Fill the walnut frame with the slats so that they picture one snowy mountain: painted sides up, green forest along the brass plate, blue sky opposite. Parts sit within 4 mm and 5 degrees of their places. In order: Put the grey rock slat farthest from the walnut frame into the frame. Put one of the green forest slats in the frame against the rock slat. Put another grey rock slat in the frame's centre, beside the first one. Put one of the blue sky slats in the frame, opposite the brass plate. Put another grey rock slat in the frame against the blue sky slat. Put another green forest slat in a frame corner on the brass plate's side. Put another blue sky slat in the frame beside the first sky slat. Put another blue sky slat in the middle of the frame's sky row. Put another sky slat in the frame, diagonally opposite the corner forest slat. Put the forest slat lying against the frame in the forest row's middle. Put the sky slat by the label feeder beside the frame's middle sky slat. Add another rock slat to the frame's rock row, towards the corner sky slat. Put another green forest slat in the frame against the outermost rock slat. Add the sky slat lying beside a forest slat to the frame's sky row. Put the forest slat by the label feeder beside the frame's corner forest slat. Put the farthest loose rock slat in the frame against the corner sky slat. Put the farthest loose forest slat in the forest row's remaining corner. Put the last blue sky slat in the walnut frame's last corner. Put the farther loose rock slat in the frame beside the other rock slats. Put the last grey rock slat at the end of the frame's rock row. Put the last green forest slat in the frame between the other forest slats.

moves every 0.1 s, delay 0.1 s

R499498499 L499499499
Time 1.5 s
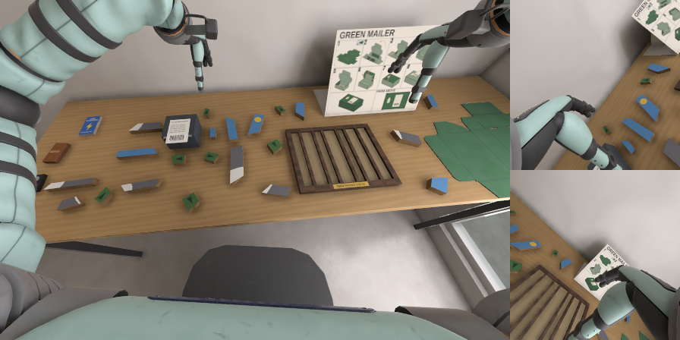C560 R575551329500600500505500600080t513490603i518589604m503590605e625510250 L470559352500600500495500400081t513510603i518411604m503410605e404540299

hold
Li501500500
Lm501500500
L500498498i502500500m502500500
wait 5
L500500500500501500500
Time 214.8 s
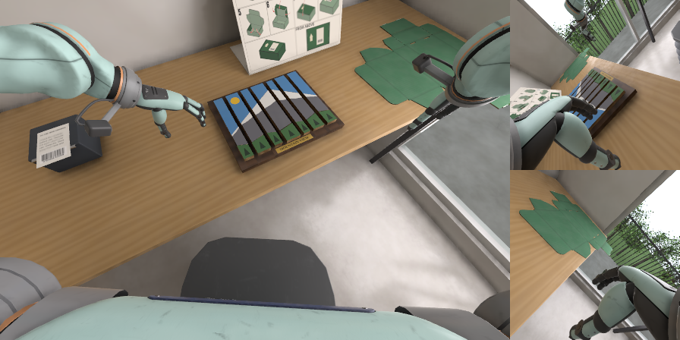C566 R600579315500600500590500543070t512498605i520581605m505580605e624511250 L459579311500600500410500456070t513502604i520419605m505419605e381513262

L500498499
R500498499
hold
hold
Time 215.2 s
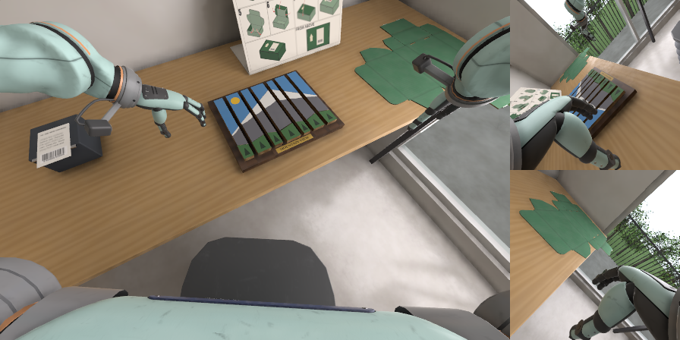C566 R600579315500600500590500543070t512498605i520581605m505580605e624511250 L460579311500600500410500456070t513502604i520419605m505419605e381513262

hold
hold
hold
hold
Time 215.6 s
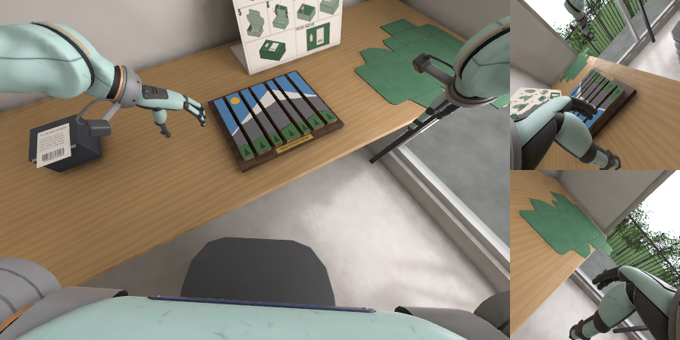C566 R600579315500600500590500543070t512498605i520581605m505580605e624511250 L460579311500600500410500456070t513502604i520419605m505419605e381513262

done
